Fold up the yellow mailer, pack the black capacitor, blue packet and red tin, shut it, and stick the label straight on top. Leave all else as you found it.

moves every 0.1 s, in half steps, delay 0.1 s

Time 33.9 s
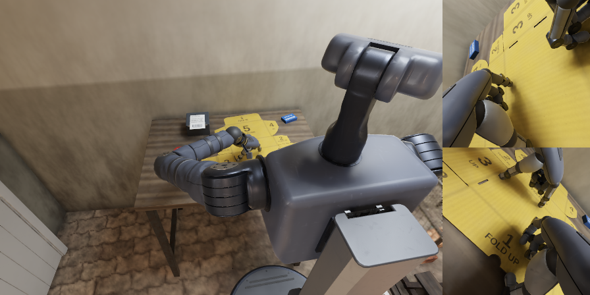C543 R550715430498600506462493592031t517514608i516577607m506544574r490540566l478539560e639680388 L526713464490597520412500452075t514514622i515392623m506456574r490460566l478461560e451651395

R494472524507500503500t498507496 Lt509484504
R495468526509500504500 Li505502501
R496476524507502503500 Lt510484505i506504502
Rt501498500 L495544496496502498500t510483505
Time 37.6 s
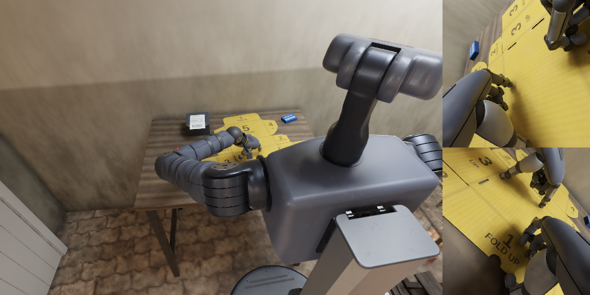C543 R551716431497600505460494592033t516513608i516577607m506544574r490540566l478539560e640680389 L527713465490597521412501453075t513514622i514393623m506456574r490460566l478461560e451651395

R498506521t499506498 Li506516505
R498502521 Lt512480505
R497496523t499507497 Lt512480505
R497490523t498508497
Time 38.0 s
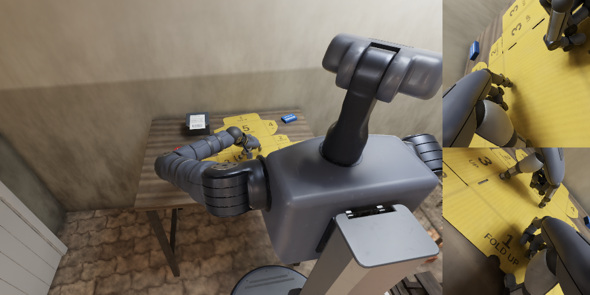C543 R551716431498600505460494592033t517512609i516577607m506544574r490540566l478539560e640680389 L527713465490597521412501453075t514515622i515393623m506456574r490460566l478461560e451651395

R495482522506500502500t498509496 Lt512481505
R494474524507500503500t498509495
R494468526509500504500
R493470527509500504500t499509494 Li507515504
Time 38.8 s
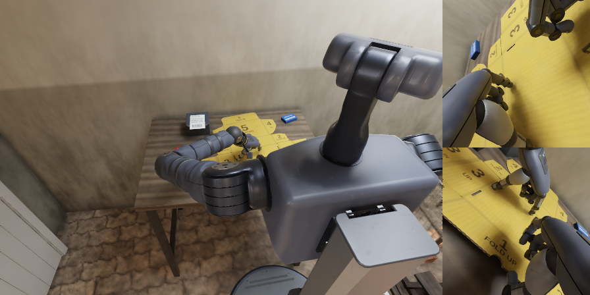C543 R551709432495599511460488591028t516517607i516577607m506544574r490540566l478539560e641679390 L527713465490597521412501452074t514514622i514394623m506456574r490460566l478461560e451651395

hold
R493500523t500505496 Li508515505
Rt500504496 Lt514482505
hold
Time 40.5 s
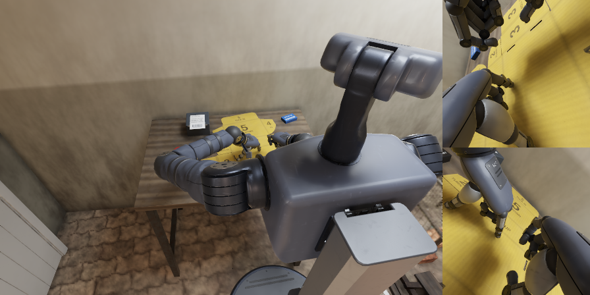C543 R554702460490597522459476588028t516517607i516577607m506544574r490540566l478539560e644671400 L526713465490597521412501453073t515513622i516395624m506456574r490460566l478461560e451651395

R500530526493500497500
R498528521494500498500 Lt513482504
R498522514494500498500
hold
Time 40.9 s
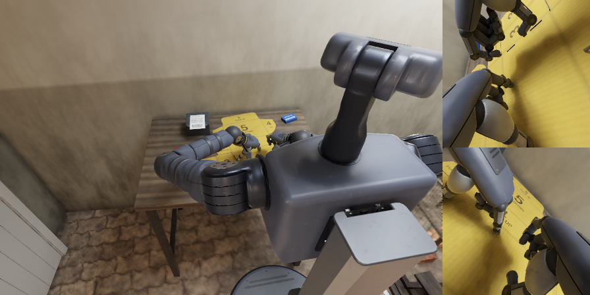C543 R554708464492598517458481589028t516517607i516577607m506544574r490540566l478539560e642671402 L527713465490597521412501453073t515514622i516395624m506456574r490460566l478461560e451651395

R504484495502500501500 Li504514503
R511456479505500504500
R527436466499500502500
R546432463489500495500 Lt513480505
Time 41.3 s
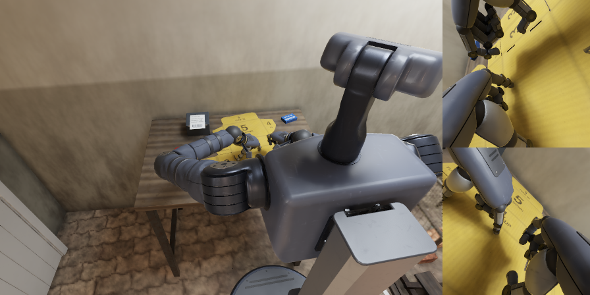C543 R556702461491598518458480589028t516517607i516577607m506544574r490540566l478539560e646669401 L527713465490597521412501453073t515514622i515395624m506456574r490460566l478461560e451651395

R568448463482502490500e559456503
R586476465481502490500
R598496468480502491500
R603504467479502493500
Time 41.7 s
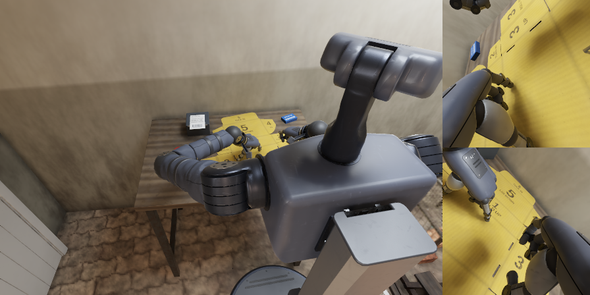C543 R569693453496599509459490590028t516517607i516577607m506544574r490540566l478539560e656662400 L527713465491597521412501453073t515514622i515395623m506456574r490460566l478461560e451651395

R601506467482502492500
R598510468482502492500
R584528466489502495500 Li505514504
R566552463500502500500
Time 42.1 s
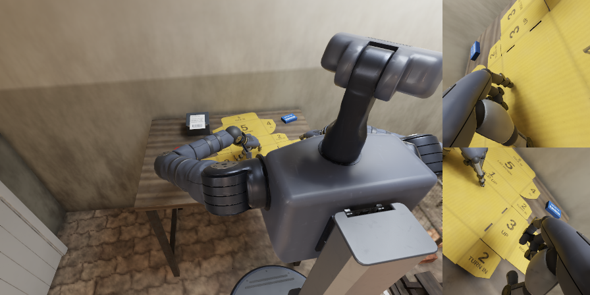C543 R590693444501600496460504591028t516517607i516577607m506544574r490540566l478539560e673650390 L527713465491597521412501453073t515514622i515395623m506456574r490460566l478461560e451651395

R539578458509502504500
R515592459518502508500 Lt514481504
R479578467517500507500
R449550481511498505500e472558488
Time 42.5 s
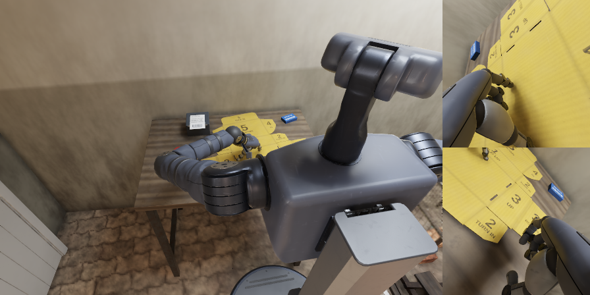C543 R600707435499600503461497592028t516517607i516577607m506544574r490540566l478539560e681645377 L527713465490597521412501453073t515513622i515395624m506456574r490460566l478461560e451651395

R451524497506500502500
R474510504 Lt514480504
hold
hold
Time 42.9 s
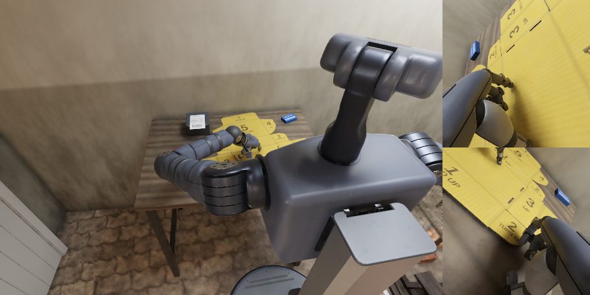C543 R592714432496600508461491592028t516517607i516577607m506544574r490540566l478539560e677654375 L527713465490597521412501453073t515514622i515395624m506456574r490460566l478461560e451651395

Lt514479504
hold
hold
Lt514479505
hold
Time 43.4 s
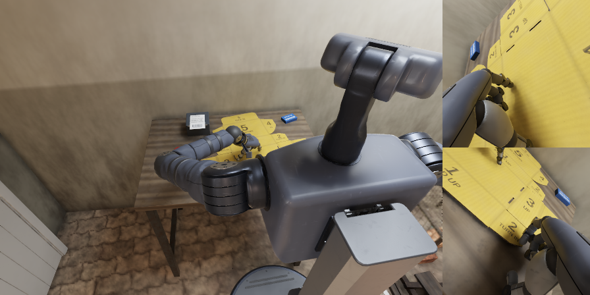C543 R592714432496600508461491592028t516517607i516577607m506544574r490540566l478539560e677654375 L527713465490597521412501453073t515514622i515394623m506456574r490460566l478461560e451651395

hold
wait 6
Lt514480504
hold
hold
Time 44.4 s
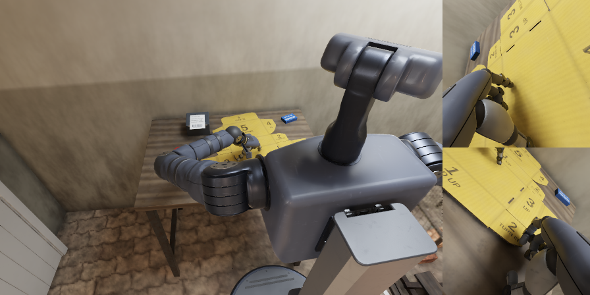C543 R592714432496600508461491592028t516517607i516577607m506544574r490540566l478539560e677654375 L527713465490597521412501453073t515513623i515394624m506456574r490460566l478461560e451651395

hold
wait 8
Lt514479505
hold
Lt513479505
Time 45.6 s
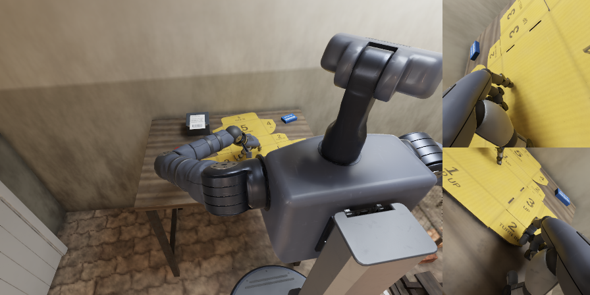C543 R592714432496600508461491592028t516517607i516577607m506544574r490540566l478539560e677654375 L527713465490597521412501453073t515513623i515395624m506456574r490460566l478461560e451651395

hold
Lt513480505
hold
Lt513481504
hold
Lt513481504
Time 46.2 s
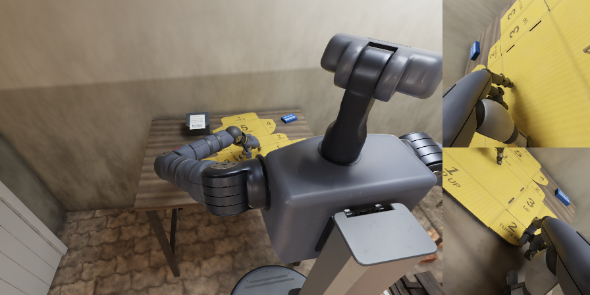C543 R592714432496600508461491592028t516517607i516577607m506544574r490540566l478539560e677654375 L527713465490597521412501453073t515513623i515395624m506456574r490460566l478461560e451651395

hold
hold
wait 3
R470492514498498499500
R439482522496494498500
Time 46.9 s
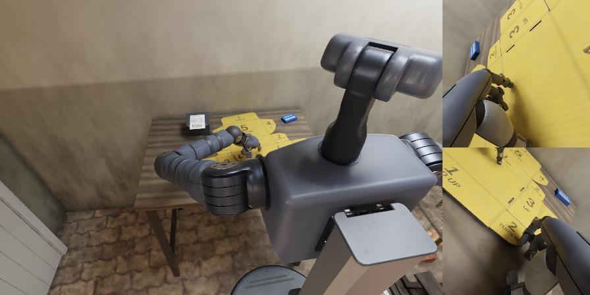C543 R592714432497600508461491592028t516517607i516577607m506544574r490540566l478539560e675656376 L527713465490597521412501453073t515513623i515395624m506456574r490460566l478461560e451651395

R410480518496494498500
R397488507498496499500 Lt514480505
R392496494498496499500
R393504485e405562529
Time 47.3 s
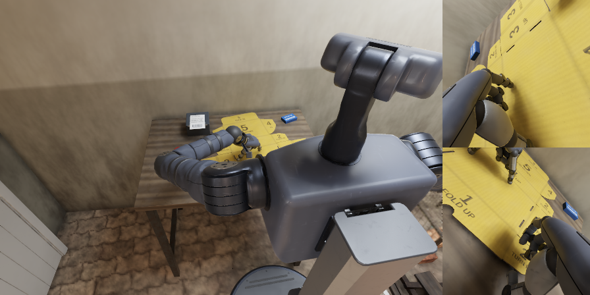C543 R572710433497600506458493590028t516517607i516577607m506544574r490540566l478539560e659670384 L527713465490597521412501453073t515513623i515395624m506456574r490460566l478461560e451651395

R395506482e400556525
R395506482e397552517
R399510483e399544512 Lt513481505
R409514485e410532508 Lt513482504
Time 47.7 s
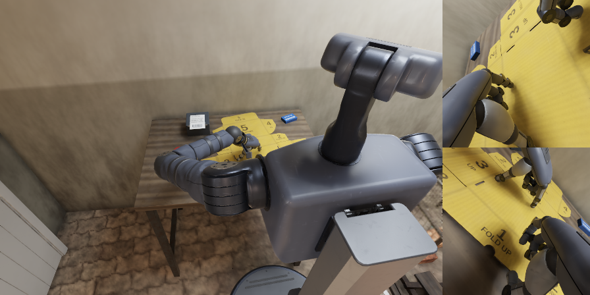C543 R553710429497600506457493590028t516517607i516577607m506544574r490540566l478539560e643679388 L527713465490597521412501453072t515513623i515395624m506456574r490460566l478461560e451651395

R434524492
R462532502
R485530509 Lt515483504
R494522515 Lt514484504
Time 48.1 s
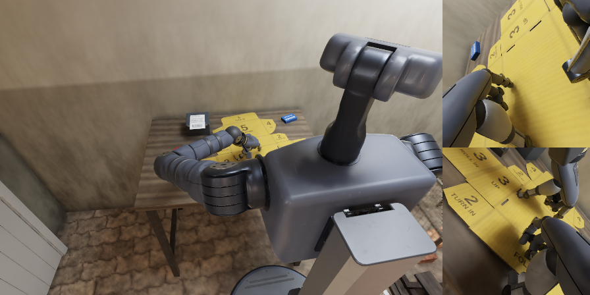C543 R538714426497600506457493590028t516517607i516577607m506544574r490540566l478539560e629684388 L527713465491597521412502453072t515513622i515395624m506456574r490460566l478461560e451651395

R497514518 Lt515483504
R496508520
R496508520 Lt514483504
R498508521i500502501
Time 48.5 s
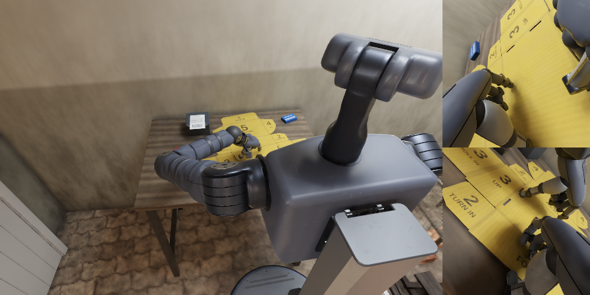C543 R537716428497600506457493590028t516517607i516576607m506544574r490540566l478539560e628684389 L527713465490597521412501453073t515513623i515395624m506456574r490460566l478461560e451651395

R499508519t501500500
R499508517
R499504517t500502500i500499500 Lt514482504
R499500517i500499500
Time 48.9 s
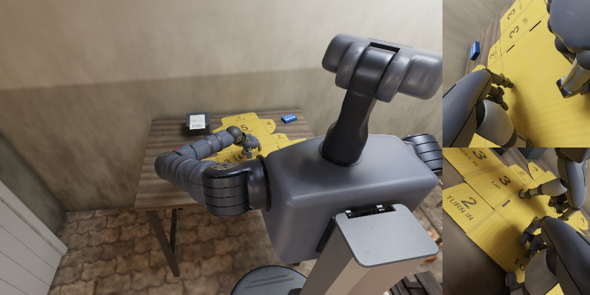C543 R537716429497600506457493590031t516514607i516578608m506544574r490540566l478539560e627684389 L527713465490597521412501453073t515513623i515395624m506456574r490460566l478461560e451651395

R497494516t499503499
R497490516t499504499
R497486518502502501500t499505498
R498484521504502502500t499505498
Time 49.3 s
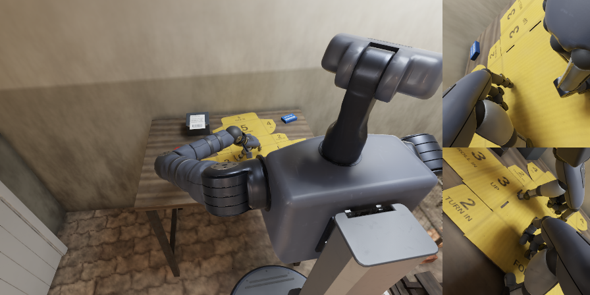C543 R537715430497600506457494590032t517513608i516577608m506544574r490540566l478539560e627684390 L527713465490597521412501453073t515513623i515395624m506456574r490460566l478461560e451651395

R497480523506500502500t498506497
R495478526507500503500t498507496
R496478531507502503500 Li506514504
R494478534507502503500t498508496
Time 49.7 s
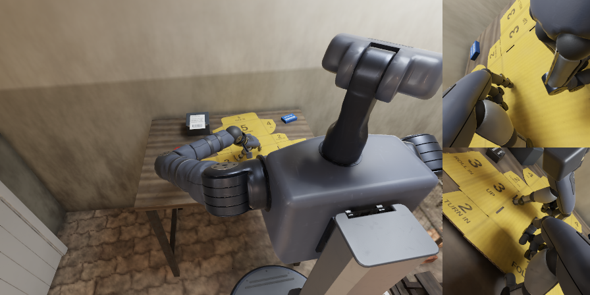C543 R536710431496599509457490590032t517513608i516577608m506544574r490540566l478539560e627683391 L527713465490597521412501453072t515513623i515395624m506456574r490460566l478461560e451651395

R494476539509502504500t498508495e501490518
R493478543508500506500t498509495
R495484537509500504500 Lt514482504
R498494525507502503500t498507496
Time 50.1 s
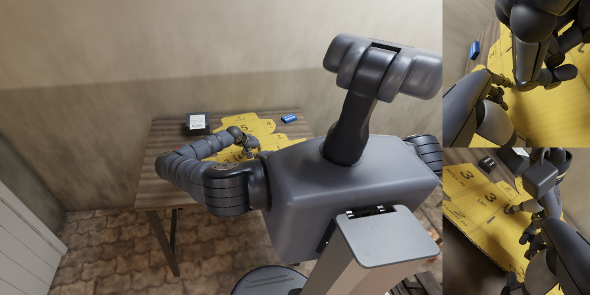C543 R536705433493599514457485589030t517516607i516577608m506544574r490540566l478539560e627682393 L527713465489597521412501453072t515513623i515394624m506456574r490460566l478461560e451651395

R502510505
R508520486500500500500t498502498 Lt513482504
R517528475496500498500t499500499
R529532473493500497500t499498500
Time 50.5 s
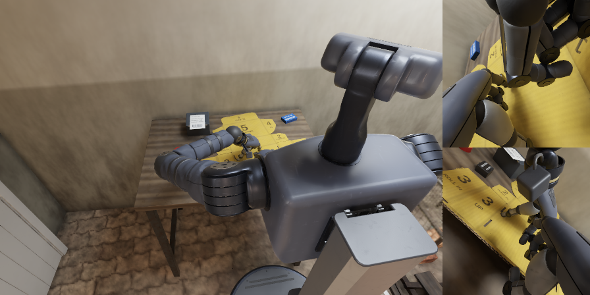C543 R537705432492598517458482589023t515523604i516577608m506544574r490540566l478539560e629683390 L527713465490597521412501453072t515513623i515395624m506456574r490460566l478461560e451651395

R543532481493500497500t499497501
R551532491493500497500t500495502
R560528508493500497500t501495502e559480494 Lt512481505
R559520519493500497500
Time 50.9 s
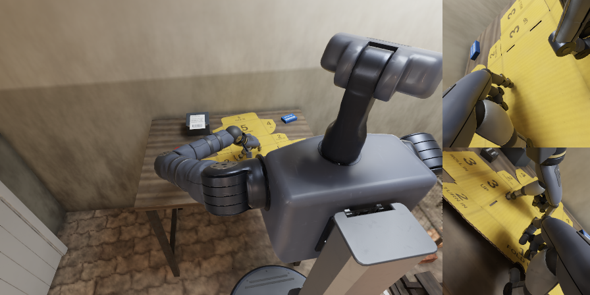C543 R546711427494599512457487589026t515519606i516577608m506544574r490540566l478539560e640681386 L527713465490597521412501453072t515513623i515395624m506456574r490460566l478461560e451651395

R538510518
R513506510
hold
hold
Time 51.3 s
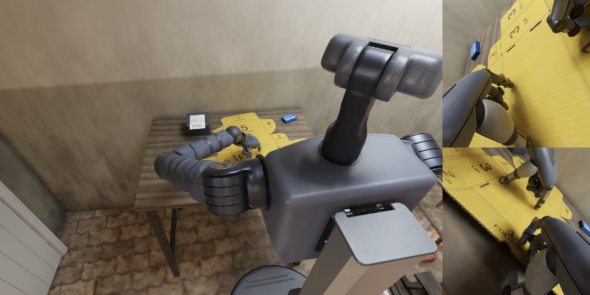C543 R553713429495599510457489590029t516517607i516577608m506544574r490540566l478539560e644679386 L527713465490597521412501453072t515513623i515395624m506456574r490460566l478461560e451651395

Lt511482504
hold
hold
hold
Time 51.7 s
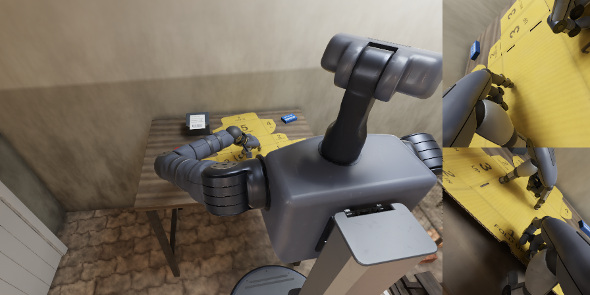C543 R553713429495599510457489590029t516517607i516577608m506544574r490540566l478539560e644679386 L527713465490597521412501453073t515513623i515395624m506456574r490460566l478461560e451651395

hold
hold
Lt512481504
hold
Li505514504
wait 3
R496506520496500498500
R492506536494500498500 Lt511480505
R489496541 Lt511481504
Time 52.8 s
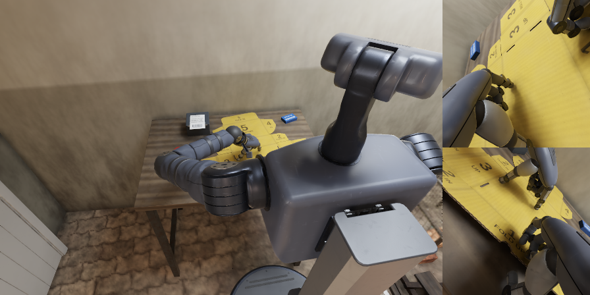C543 R553713430496599509457490590029t516517607i516577608m506544574r490540566l478539560e644679387 L527713465490597521412501453072t515513623i515395624m506456574r490460566l478461560e451651395

R490486535502500501500 Lt511482504
R494472530509500504500
R495460528513500505500
R496454535515500506500
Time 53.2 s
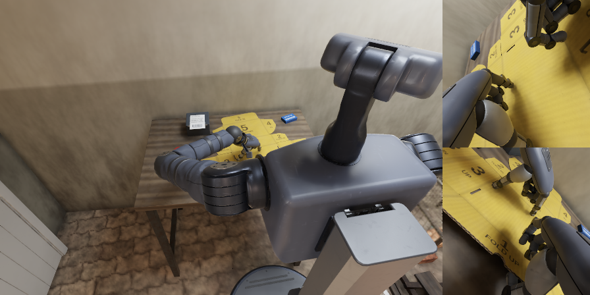C543 R551710436495599511457488590029t516516607i516577608m506544574r490540566l478539560e642678391 L527713465490597521412501453072t515513623i515395624m506456574r490460566l478461560e451651395

R497458544516500509500 Lt510483504
R503466554516500509500t500501499e511484515
R509476560513500505500e515480517 Lt510484504i504513503
R513490566e511480520
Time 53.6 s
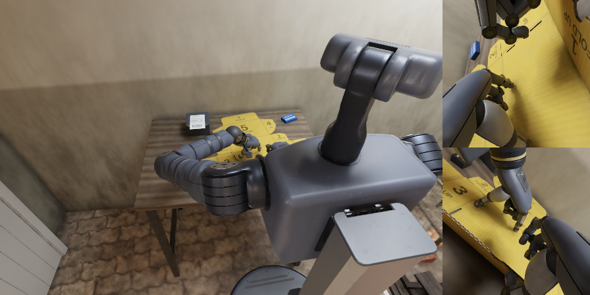C543 R550701444489597522458475587030t517515608i516577608m506544574r490540566l478539560e643676393 L527713465490597521412501453073t515513623i515395624m506456574r490460566l478461560e451651395

R514506569t498502499e508482523 Lt510485504
R515520567494500498500
R515528563491500496500t497503499 Lt510486504
R509534551489500495500t497503499 Li506513504
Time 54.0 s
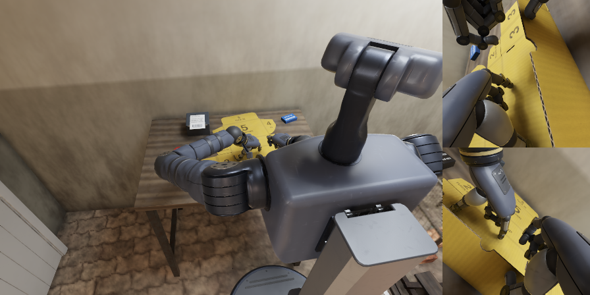C543 R553701458489597524458474587030t518516607i516577608m506544574r490540566l478539560e644672399 L527713465490597521412501453073t514514622i514395624m506456574r490460566l478461560e451651395

R503538538489500495500t497502499
R500536530491500496500
R501534524493500497500
R502530520t496501499
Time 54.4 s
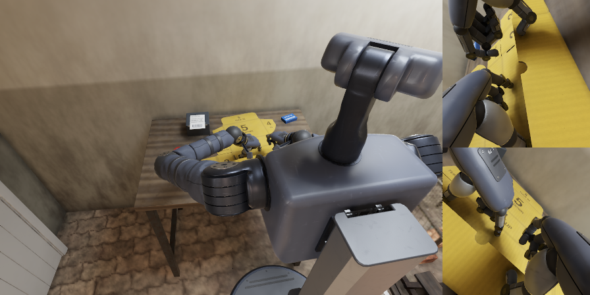C543 R554705463491598517458481589028t517517606i516577608m506544574r490540566l478539560e641671401 L527713465490597521412501453072t513513623i514395624m506456574r490460566l478461560e451651395

R505524515
R511500500503502499500 Lt510487503
R520472484504502500500
R538446472496500498500t496500500
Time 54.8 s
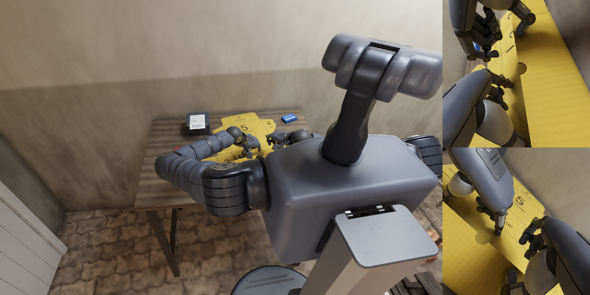C543 R554705462492598517458481589028t517517606i516577608m506544574r490540566l478539560e642671401 L527713465490597521412501453072t513513622i515395624m506456574r490460566l478461560e451651395

R554436464487500495500t498499500e553460507 Lt509487503i506513503
R575456462482500492500t500499500
R591484465478502491500t502499501
R599502466478502491500t503499501
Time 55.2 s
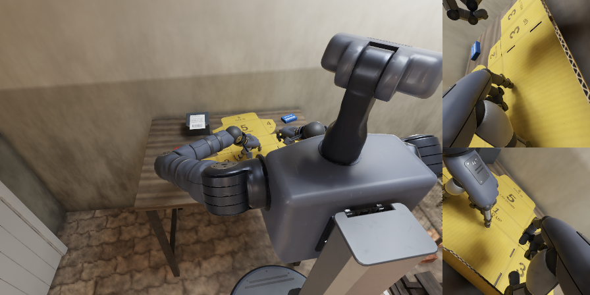C543 R565693455495599512458487590028t513517606i516577608m506544574r490540566l478539560e652665400 L527713465491597521412502453073t514514622i515396624m506456574r490460566l478461560e451651395

R601508467480502491500t502499500 Li506513504
R601510467480502491500 Lt508487504
R596512467482502492500
R579534462493502497500
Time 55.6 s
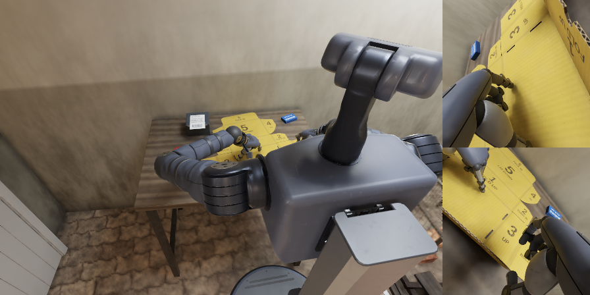C543 R587693446501600498459502591029t516517607i516577608m506544574r490540566l478539560e669654392 L527713465491597521412501453073t514514622i515396624m506456574r490460566l478461560e451651395

R558562459504502502500 Lt508487503
R530584459513502505500
R505590463518500508500
R469570472515500506500
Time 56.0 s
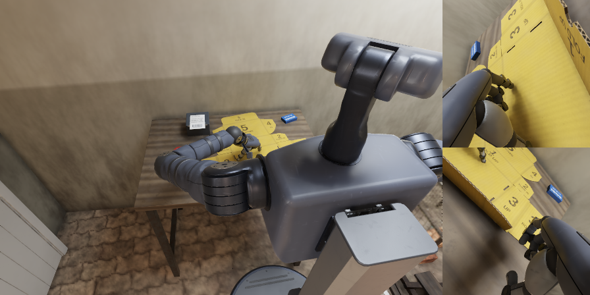C543 R600704437500600500461500592029t516517607i516577608m506544574r490540566l478539560e681646378 L527713465491597521412502453073t513515622i515396624m506456574r490460566l478461560e451651395

R446542484509500504500e470558489 Lt507487503
R458518497
R482508506
hold
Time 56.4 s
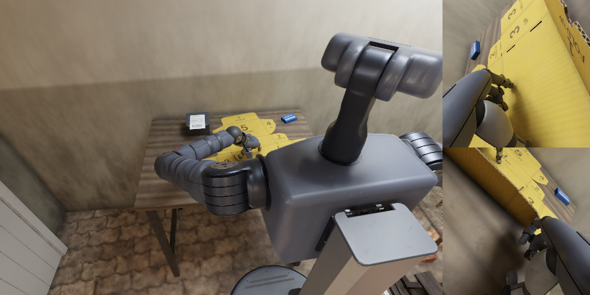C543 R592714432497600508461491592029t516517607i516577608m506544574r490540566l478539560e676655374 L527713465490597521412501452073t513514622i515395624m506456574r490460566l478461560e451651395

R500502506
Lt506488503
hold
hold
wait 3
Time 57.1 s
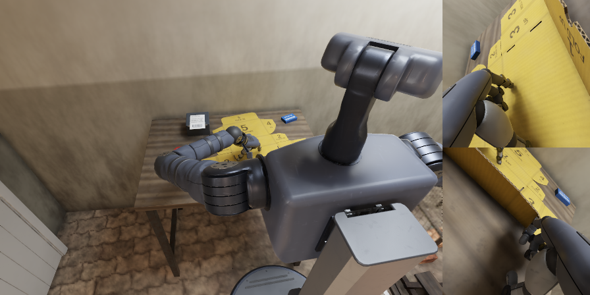C543 R592713432497600508461491592029t516517607i516577608m506544574r490540566l478539560e676655374 L527713465490597521412501452073t513514622i515395624m506456574r490460566l478461560e451651395

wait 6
Li507513503
hold
hold
R490504528
R480504552500498500500
R476504566
